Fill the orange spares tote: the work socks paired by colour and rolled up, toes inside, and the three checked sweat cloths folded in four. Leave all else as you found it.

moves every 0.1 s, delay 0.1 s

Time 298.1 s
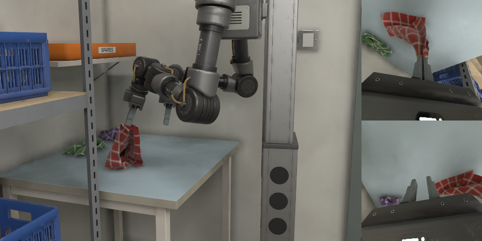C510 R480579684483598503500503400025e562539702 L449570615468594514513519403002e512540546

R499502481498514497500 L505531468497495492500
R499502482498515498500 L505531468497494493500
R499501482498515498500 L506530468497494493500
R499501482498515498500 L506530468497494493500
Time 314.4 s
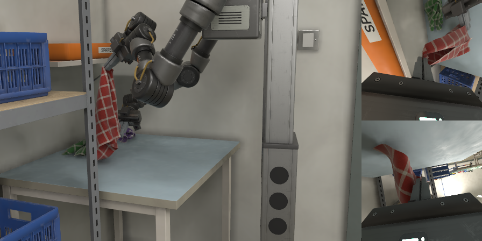C510 R436583646481550416598500478002e505528701 L427517640434568532542568440002e475528563

R504498504505507506500 L500501497499500500500
R506496506507511508500e547522497 L501501495499501500500
R507495507509513510500e553521496 L502501495498501500500
R507493506509513510500 L501501495498501500500
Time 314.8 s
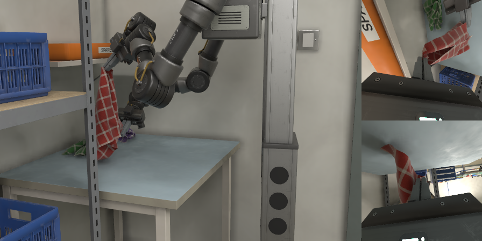C510 R437582648469555422595509469002e516533700 L427518639435569532542568439002e476528563

R507493506509513510500 L500501495498501500500
R506493506509514510500 L500502494499501500500
R507493507510513510500 L500502494499502500500
R508490509511512509500 L500502493498502500500
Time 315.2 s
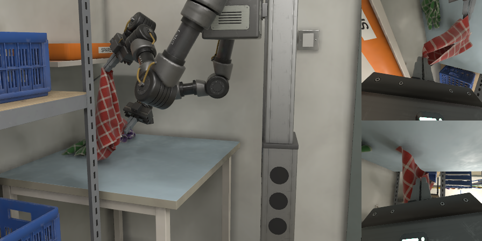C510 R440579651447559439584529454002e540540694 L428518637435569531540566437002e478529561

R508487511513511507500 L501503492497502500500
R509484513515511505500 L501505491496503499500
R509482513516510503500 L500506490496503499500
R509481514516510503500 L500507489496503499500
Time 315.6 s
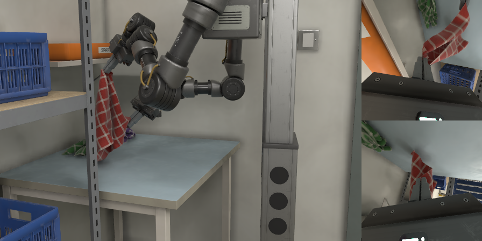C510 R443574655436563457575542450002e551541689 L428520634437571530539563433002e480531561

R510478515515508501500 L500508487495504499500
R512473516514507498500e514499486 L501512483494504498500
R512468517513505496500e504500491 L502514480494505497500
R511466519512504494500e496501500 L503516478493505497500
